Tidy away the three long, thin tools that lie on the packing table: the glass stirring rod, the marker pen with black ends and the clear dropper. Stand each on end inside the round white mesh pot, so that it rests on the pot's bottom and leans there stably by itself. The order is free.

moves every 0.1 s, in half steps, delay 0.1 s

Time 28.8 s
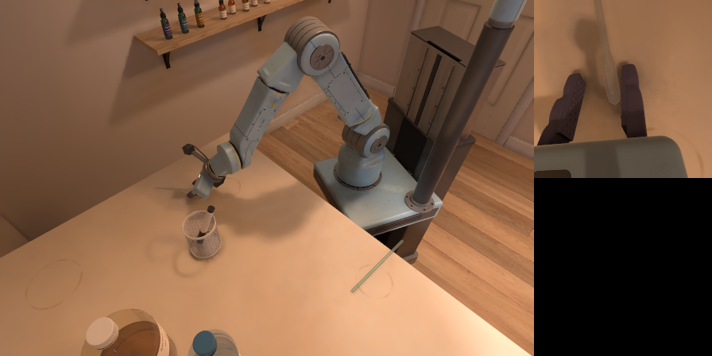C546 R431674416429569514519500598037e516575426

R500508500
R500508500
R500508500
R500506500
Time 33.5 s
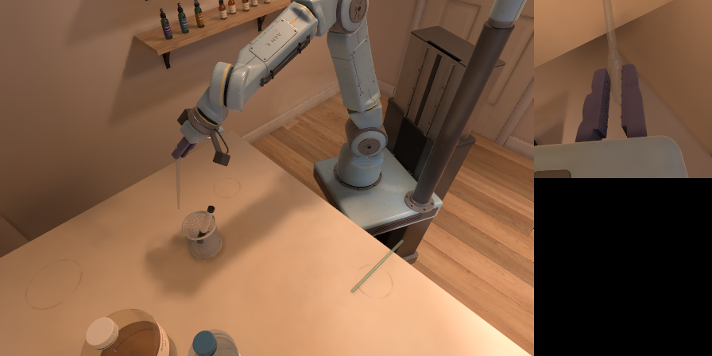C546 R440615384433572482472453416012e534563448

R505504478531460508500
R506508481519474506500
R502510488510486503500
hold
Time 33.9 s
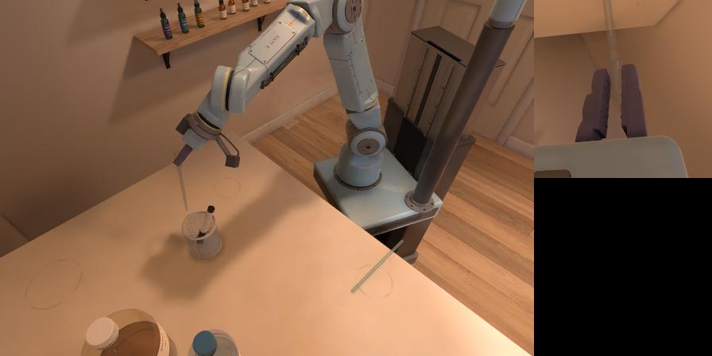C546 R441616380434572480493467406012e532564448

hold
hold
R503508497
R504520493
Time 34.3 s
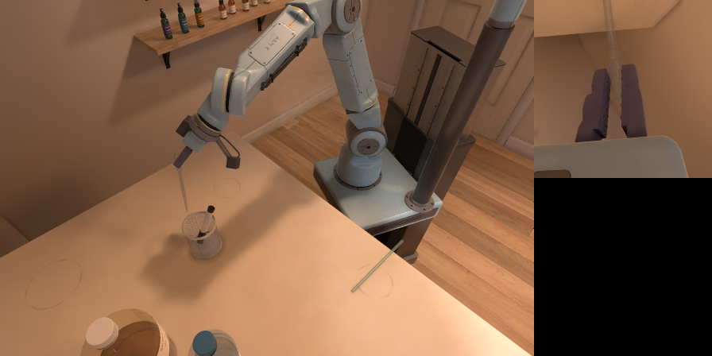C546 R441617380434572479494467406012e531564448

R505538485
R502552480
R503560478
R503562478
